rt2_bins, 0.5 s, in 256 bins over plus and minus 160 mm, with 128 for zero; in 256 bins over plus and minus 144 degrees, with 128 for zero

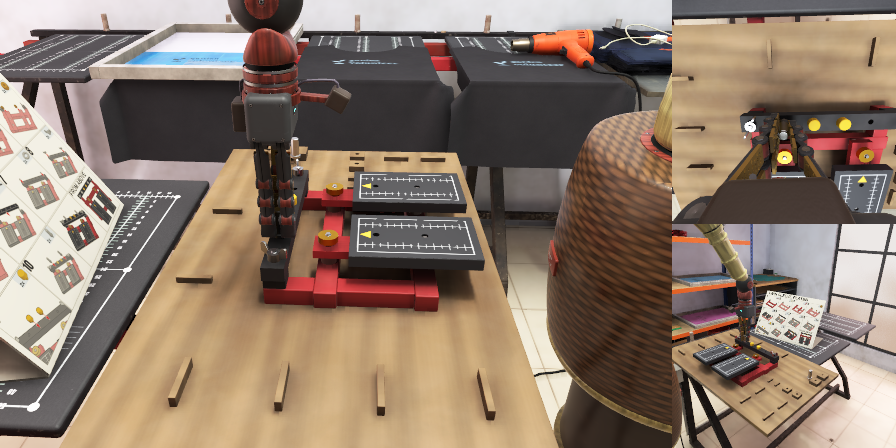R 580 120 104, 0 0 -100, 17 -98 0, 14. Camera 370 729 461, 18 -85 -50, -98 -21 -1

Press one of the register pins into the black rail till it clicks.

0 129 128 127 128 128 128 242
